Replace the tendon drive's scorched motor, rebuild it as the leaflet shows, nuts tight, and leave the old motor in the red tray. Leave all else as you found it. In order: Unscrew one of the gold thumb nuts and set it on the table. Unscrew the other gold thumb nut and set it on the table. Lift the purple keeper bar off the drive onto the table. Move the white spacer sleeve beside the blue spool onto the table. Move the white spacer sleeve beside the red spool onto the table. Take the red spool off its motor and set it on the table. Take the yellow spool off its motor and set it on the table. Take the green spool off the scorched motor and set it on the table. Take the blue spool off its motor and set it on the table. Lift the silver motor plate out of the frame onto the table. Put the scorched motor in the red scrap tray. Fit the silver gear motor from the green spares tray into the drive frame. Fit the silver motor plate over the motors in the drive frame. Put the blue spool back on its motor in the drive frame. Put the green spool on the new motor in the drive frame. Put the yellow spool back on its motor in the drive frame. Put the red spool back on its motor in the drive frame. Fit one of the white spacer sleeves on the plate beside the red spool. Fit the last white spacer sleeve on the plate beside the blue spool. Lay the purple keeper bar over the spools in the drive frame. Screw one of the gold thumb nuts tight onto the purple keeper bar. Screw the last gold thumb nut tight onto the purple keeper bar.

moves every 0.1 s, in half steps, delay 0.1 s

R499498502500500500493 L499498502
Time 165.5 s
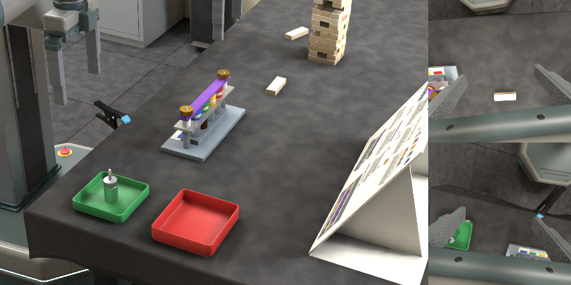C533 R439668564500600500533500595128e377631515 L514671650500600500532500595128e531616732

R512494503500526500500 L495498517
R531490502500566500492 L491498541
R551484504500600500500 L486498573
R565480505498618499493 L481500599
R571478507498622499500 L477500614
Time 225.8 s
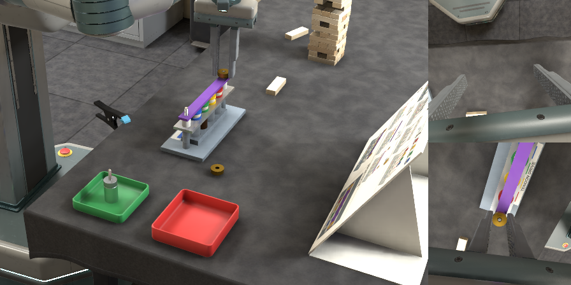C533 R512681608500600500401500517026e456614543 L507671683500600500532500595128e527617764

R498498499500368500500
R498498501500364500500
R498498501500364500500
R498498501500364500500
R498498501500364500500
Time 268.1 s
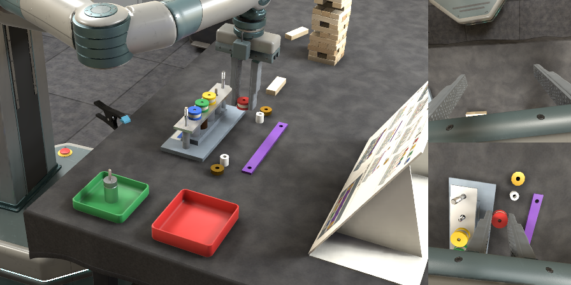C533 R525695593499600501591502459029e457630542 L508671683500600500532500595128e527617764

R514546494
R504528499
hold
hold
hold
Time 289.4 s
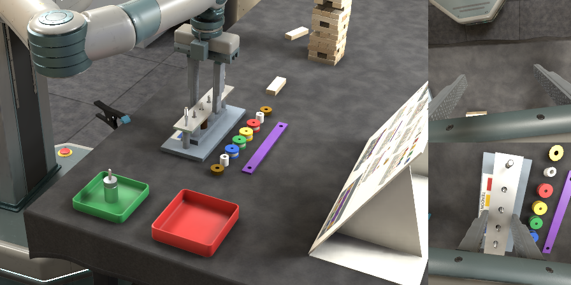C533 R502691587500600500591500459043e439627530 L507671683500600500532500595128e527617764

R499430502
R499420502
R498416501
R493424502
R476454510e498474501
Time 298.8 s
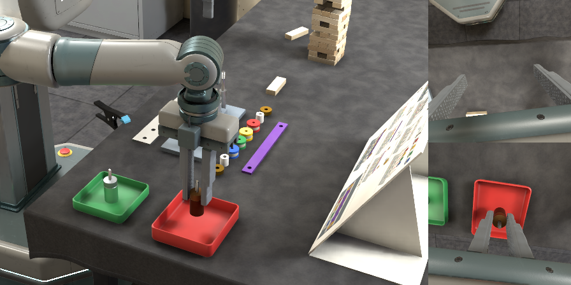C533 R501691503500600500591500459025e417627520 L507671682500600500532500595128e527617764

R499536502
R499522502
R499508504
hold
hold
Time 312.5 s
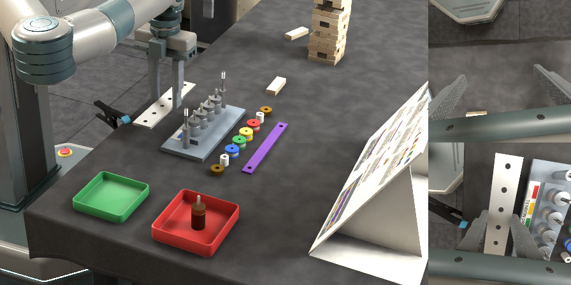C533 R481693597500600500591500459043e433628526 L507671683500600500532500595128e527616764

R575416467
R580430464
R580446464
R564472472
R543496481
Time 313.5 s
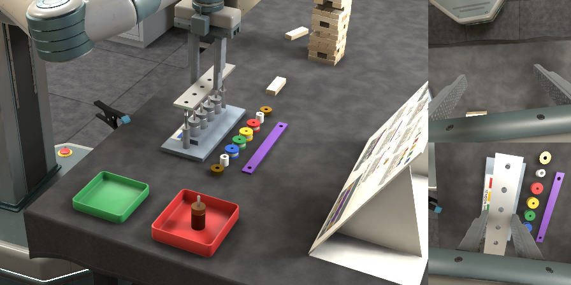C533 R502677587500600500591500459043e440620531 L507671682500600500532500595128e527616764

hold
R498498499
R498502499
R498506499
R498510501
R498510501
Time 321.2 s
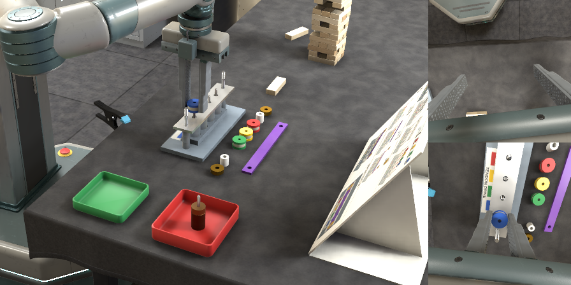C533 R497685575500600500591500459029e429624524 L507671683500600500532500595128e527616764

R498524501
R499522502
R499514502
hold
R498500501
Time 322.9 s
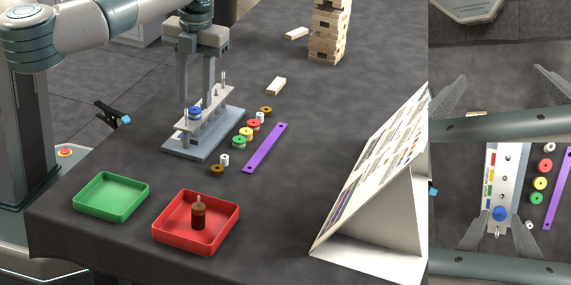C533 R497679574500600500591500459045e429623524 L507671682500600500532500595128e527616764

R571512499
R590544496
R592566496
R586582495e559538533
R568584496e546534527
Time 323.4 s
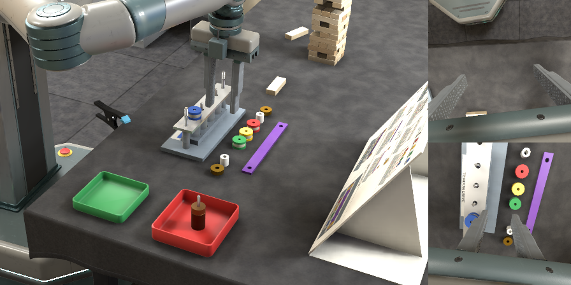C533 R513685574499600500591501459045e439624530 L508671683500600500532500595128e527616764

R544576498e530534521 Le500502500
R523556498
R510530501
R502510501
hold
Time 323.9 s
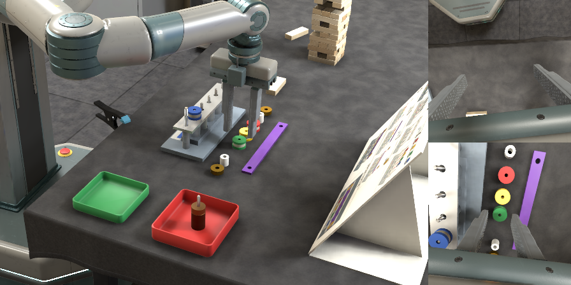C533 R521698573499600500591501459045e446630534 L508671682500600500532500595128e527616764

hold
R498514501
R498528501
R498536501
R498532499
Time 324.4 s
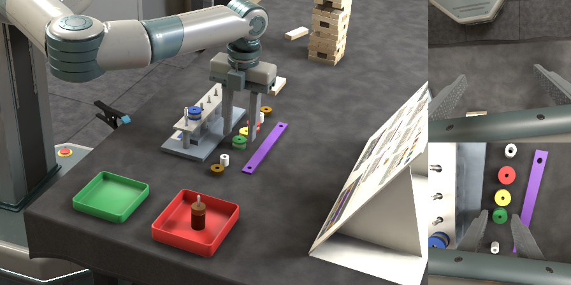C533 R521701573500600500591500459045e446631534 L507671683500600500532500595128e527616764

R498522499
R498514501
R499506502
hold
hold
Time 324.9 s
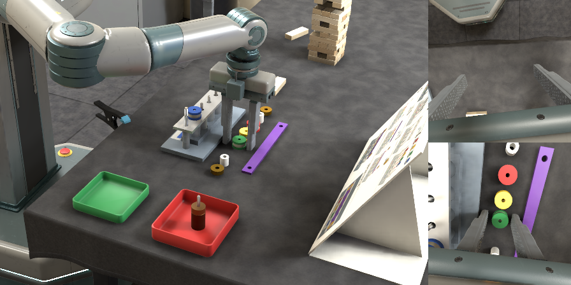C533 R521705573500600500591500459045e445634534 L507671683500600500532500595128e527616764

R498498499501500498460
R498496499501500498460
R498496499500500500467
hold
R499498502
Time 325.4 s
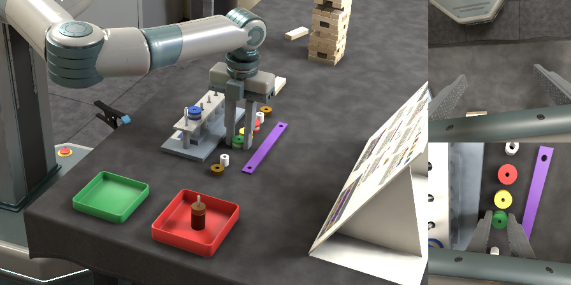C533 R521705573500600500591500459029e445634534 L507671682500600500532500595128e527616764

hold
hold
R498478501
R495456503
R486428506
R471416515
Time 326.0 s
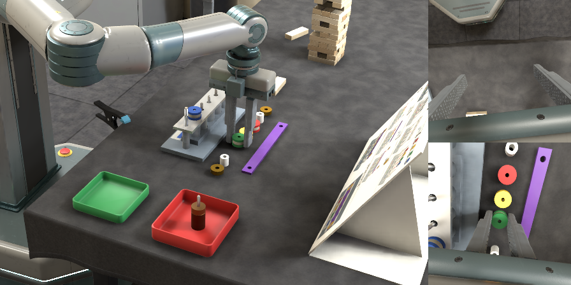C533 R521703573500600500591500459029e445633534 L508671682500600500532500595128e527616764

R447410525
R428416534
R417426539
R414442541e469468483
R428466534
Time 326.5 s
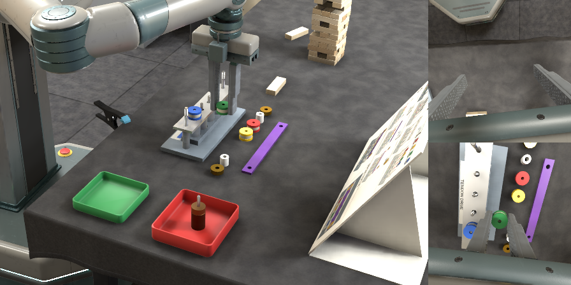C533 R510685578501600499591499459029e440625530 L507671683500600500532500595128e527616764

R450492524
R472510513
R488514507
hold
R499502502
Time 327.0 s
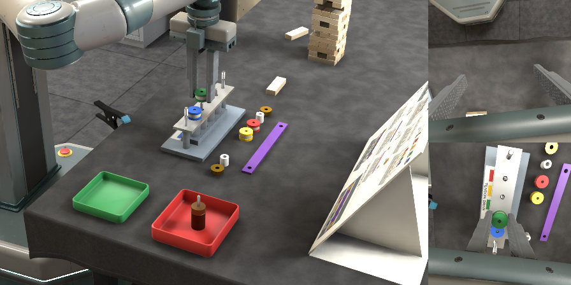C533 R500683583500600500591500459029e436623528 L508671682500600500532500595128e527616764

hold
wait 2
R498500501
R498504501
R498508501
R498512499
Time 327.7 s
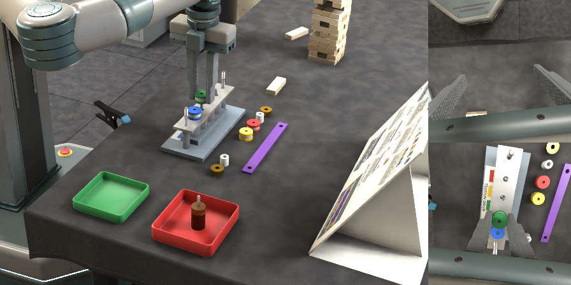C533 R500684583500600500591500459029e436623528 L507671683500600500532500595128e527616764

R500518500
R499524502
R499522502
R498514501
hold
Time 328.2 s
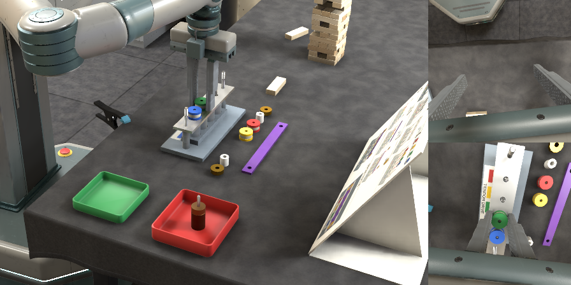C533 R500688583500600500591500459029e436625528 L508671682500600500532500595128e527616764

R498500501
hold
hold
R498498501500500500516
hold
hold
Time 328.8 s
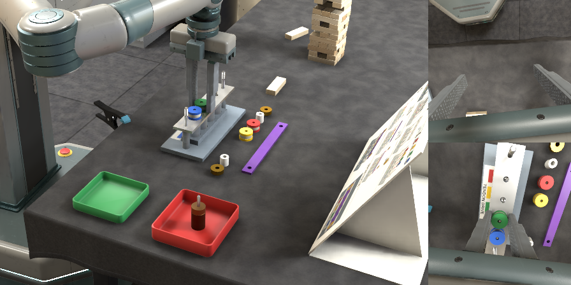C533 R500689583500600500591500459044e436626528 L507671683500600500532500595128e527616764

hold
R500486500
R500464500
R502438501
R504422501
R520436501
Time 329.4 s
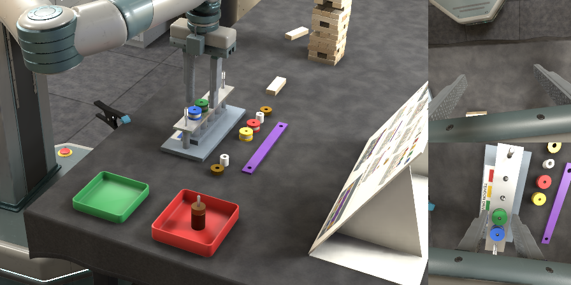C533 R500684583500600500591500459045e436624528 L508671682500600500532500595128e527616764

R548468499
R573510497
R590544496e557518534
R590570496
R584586496
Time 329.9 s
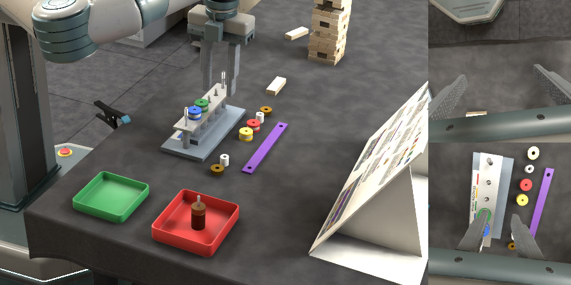C533 R511679582499600500591501459045e443621532 L508671683500600500532500595128e527616764

R565588497
R542580497
R521558498
hold
R502510501
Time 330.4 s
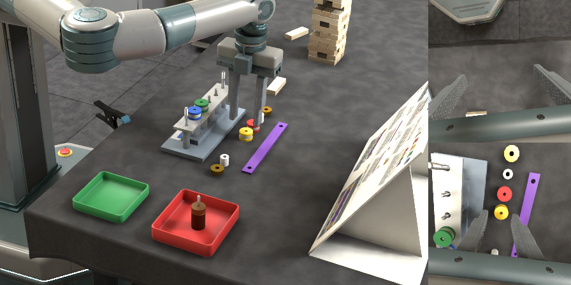C533 R524696582499600500591501459045e452630538 L508671683500600500532500595128e527616764

hold
hold
hold
R498514501
R498528501
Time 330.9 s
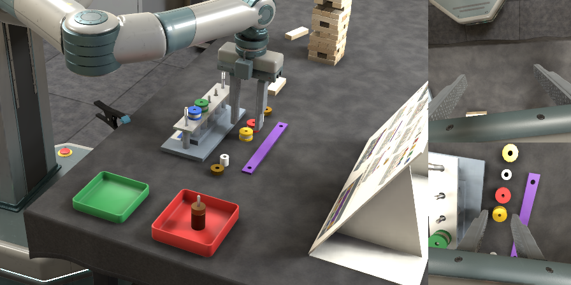C533 R525698582500600500591500459045e452630538 L508671683500600500532500595128e527616764

R498536501
R498532499
R498522499
R498514501
R499506502
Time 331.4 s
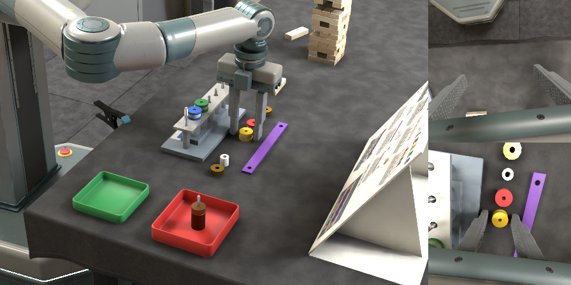C533 R525705582500600500591500459045e452634538 L508671683500600500532500595128e527616764

hold
hold
R498498499500500500460
R498498499500500500460
R498498499500500500461
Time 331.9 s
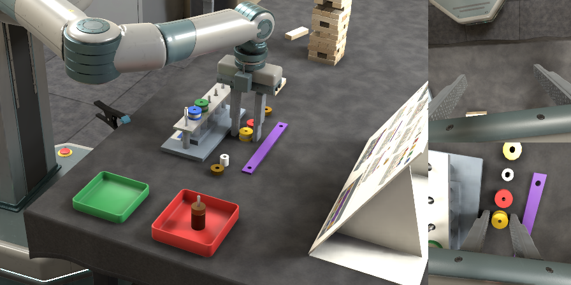C533 R525705582500600500591500459029e452634538 L508671683500600500532500595128e527616764

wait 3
R495474503
R490450506
R474422512
R455410521
R436406528500500500500
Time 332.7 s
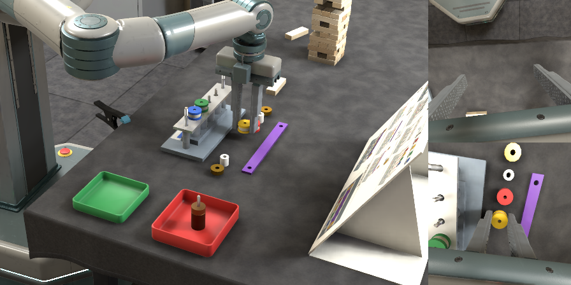C533 R523699582500600500591500459029e451631538 L508671683500600500532500595128e527616764

R425412533e476456483
R420426536e472460482 Le502510501
R422444535e475466485
R441474527e482486489
R462500517
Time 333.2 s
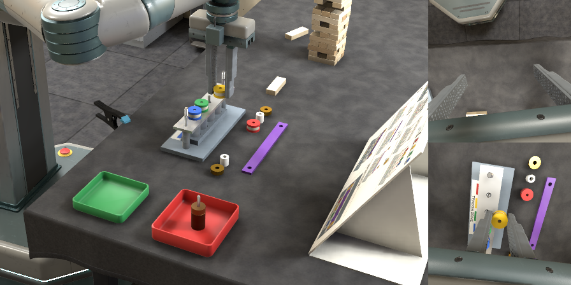C533 R509682589501600500591499459029e444622533 L507671683500600500532500595128e527617764

R481516509
R493518504
hold
hold
hold
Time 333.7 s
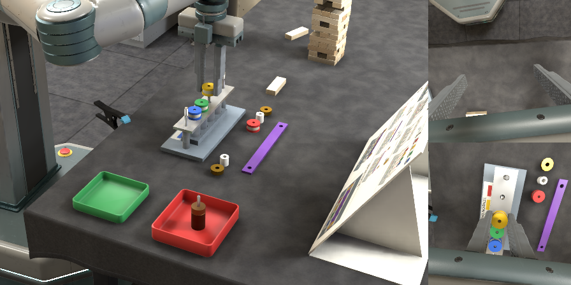C533 R504683591500600500591500459029e443623532 L508671683500600500532500595128e527617764

R498500501
R499504502
R499508502
R499512502
R498518501
R498524501
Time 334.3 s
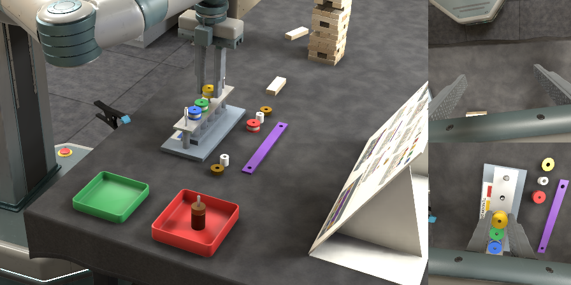C533 R504685591500600500591500459029e443623532 L508671683500600500532500595128e527617764

R498522499
R498516499
hold
hold
hold
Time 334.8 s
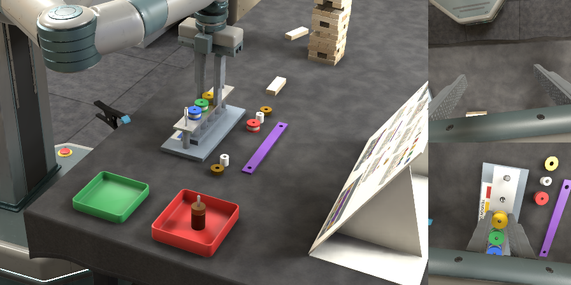C533 R504689591500600500591500459029e443626532 L507671683500600500532500595128e527617764

hold
R498500501500500500516
hold
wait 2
R499494502
R499474502
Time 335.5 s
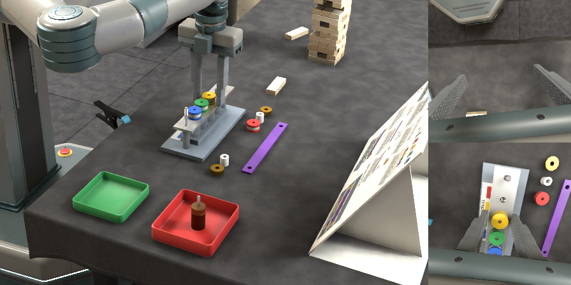C533 R504689591500600500591500459045e443626532 L508671683500600500532500595128e527617764

R500450500
R500430500
R506428500
R531454500
R560490500
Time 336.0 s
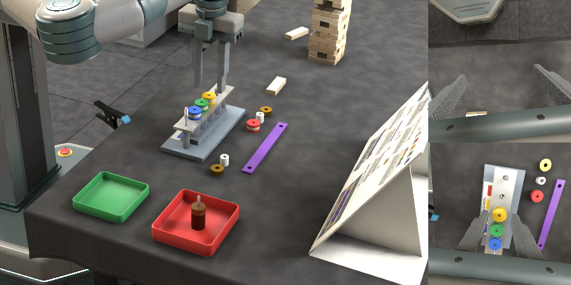C533 R504679591500600500591500459045e443621533 L507671683500600500532500595128e527617764

R585530501
R595556501
R591576500e555534542
R581584499
R558580499
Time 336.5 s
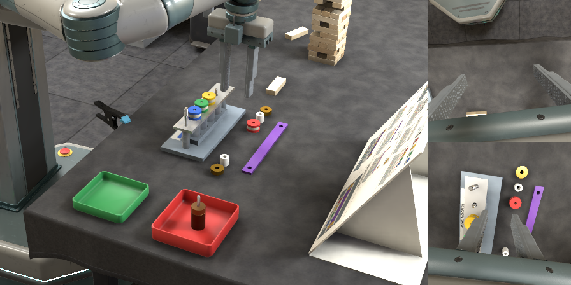C533 R521685591499600500591501459045e454624540 L508671683500600500532500595128e527617764

R535568499
R516542500
R504520501
hold
hold
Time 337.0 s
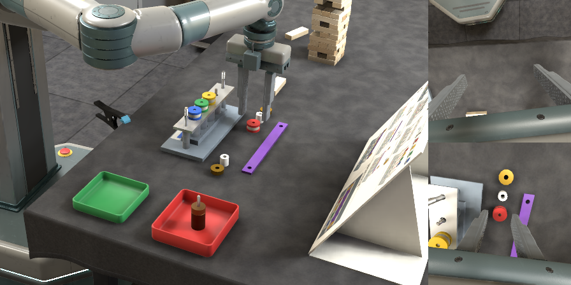C533 R529698591499600500591501459045e458630544 L508671683500600500532500595128e527617764

hold
R498514499
R498528499
R498536499
R498532499
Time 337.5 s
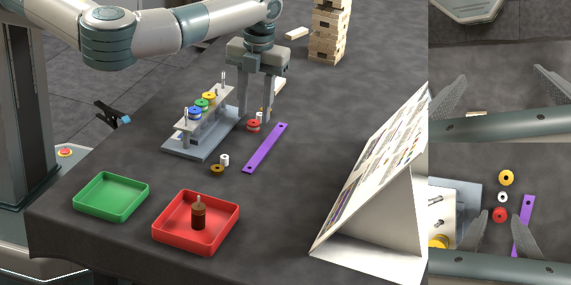C533 R529700591500600500591500459045e458631544 L507671683500600500532500595128e527617764

R498522499
R498514501
hold
R498502501
hold
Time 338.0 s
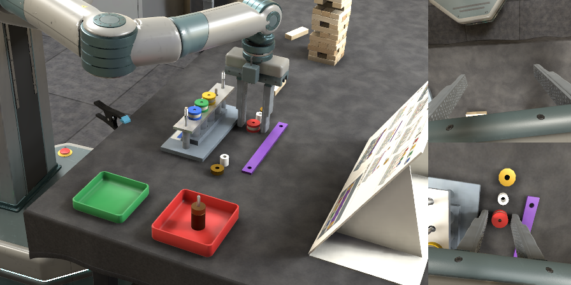C533 R529705591500600500591500459045e458634544 L508671683500600500532500595128e527617764

R498498499500500500460
R498498499500500500460
R500498500500500500470
hold
hold
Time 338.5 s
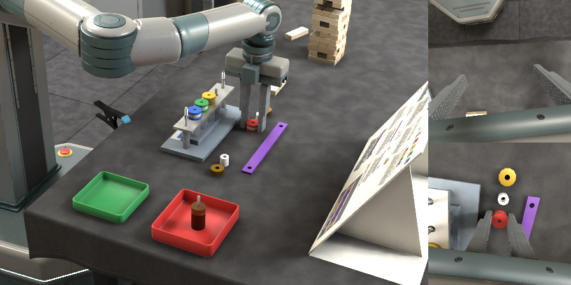C533 R529705591500600500591500459029e458634544 L508671683500600500532500595128e527617764

R498498501
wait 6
R498498499
hold
hold
R498476499
R496454501
R486428506
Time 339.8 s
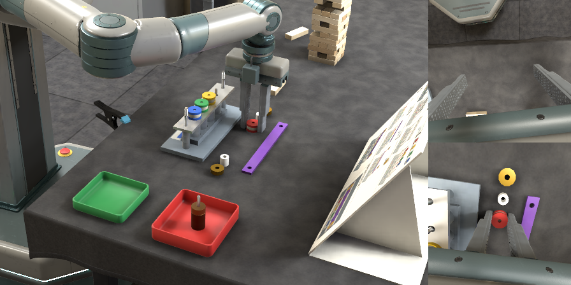C533 R529705591500600500591500459029e458634544 L508671683500600500532500595128e527617764

R470416512
R447412521
R426416527
R412428534
R410442533
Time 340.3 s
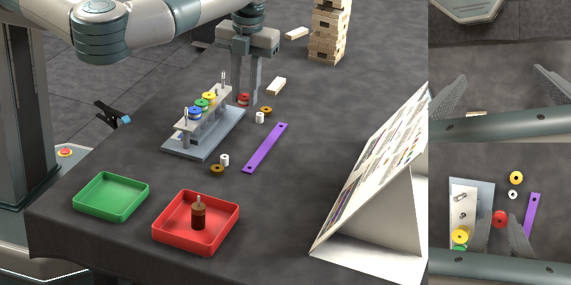C533 R522688594501600500591499459029e455626541 L508671683500600500532500595128e527617764

R426468527
R449492519
R472508511
R488514507
hold
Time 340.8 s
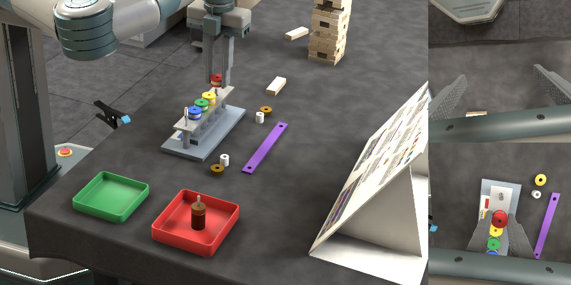C533 R508682599500600500591500459029e450623537 L507671683500600500532500595128e527617764

R498504501
hold
hold
R498500499
R498504499
R498508499
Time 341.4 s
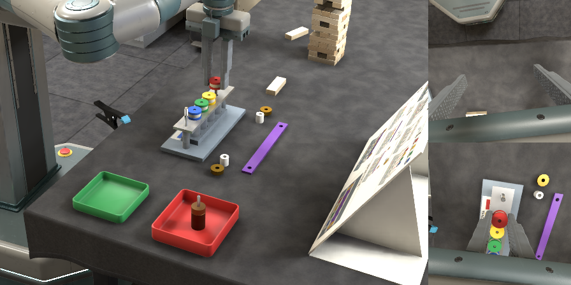C533 R508683599500600500591500459029e450623537 L508671683500600500532500595128e527617764

R498512499
R498518501
R498526501e499510498
R498530501
R498532499
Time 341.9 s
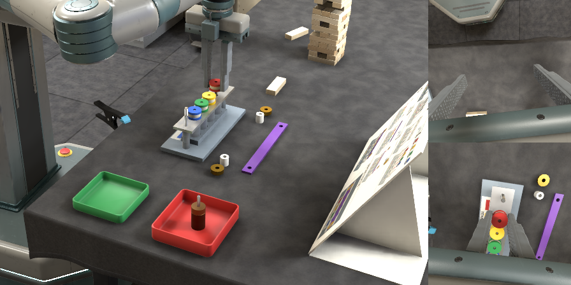C533 R508685599501600500591499459029e450624537 L507671683500600500532500595128e527617764

hold
hold
hold
hold
hold
R498500499500500500516
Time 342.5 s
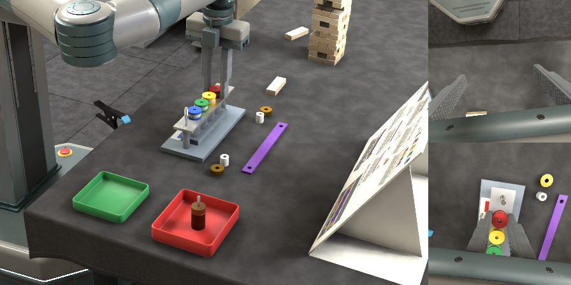C533 R508689599500600500591500459029e450625537 L507671683500600500532500595128e527616764

hold
hold
hold
R498484501
R498462501
R499438502
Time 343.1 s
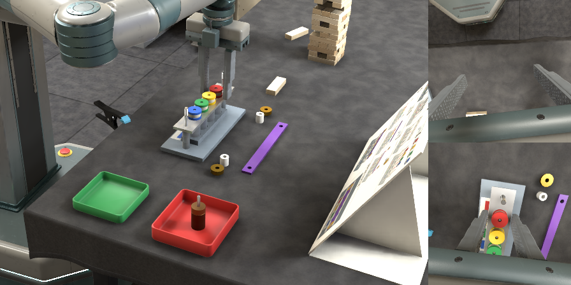C533 R508689599500600500591500459045e450625537 L508671683500600500532500595128e527616764

R501424502
R520438501501500498497
R547472503
R574512502500500500500
R593544503
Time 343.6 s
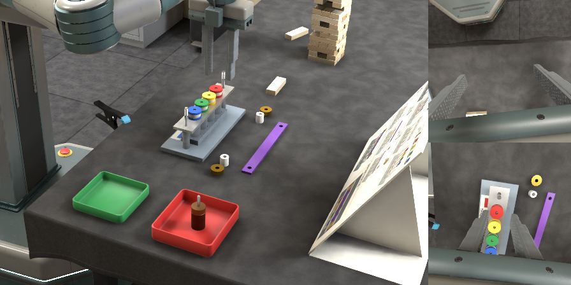C533 R511677599501600500591500459042e451619538 L507671683500600500532500595128e527616764

R596566504498500499495
R590582504
R570584503499500498497
R548576501
R523556500
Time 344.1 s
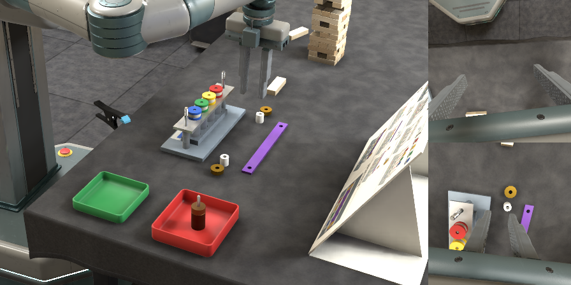C533 R530690600499600500591501459034e463627548 L508671683500600500532500595128e527616764

R510530501
hold
R500500500
hold
hold
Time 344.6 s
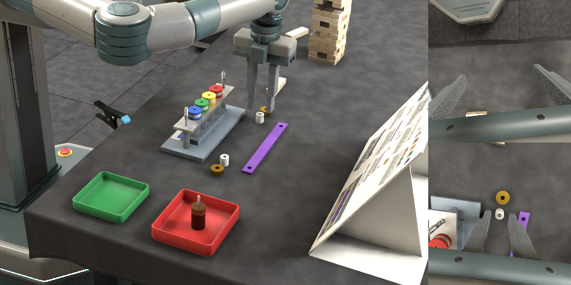C533 R533698600500600500591500459034e464631550 L507671683500600500532500595128e527616764

R498512499
R498526499
R498534499
R498530499
R498520501
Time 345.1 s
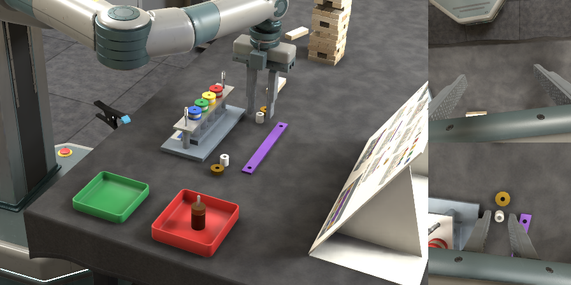C533 R533702599500600500591500459034e464633550 L508671683500600500532500595128e527616764

R498512499
hold
R498502499
hold
R498498501500500500466
hold
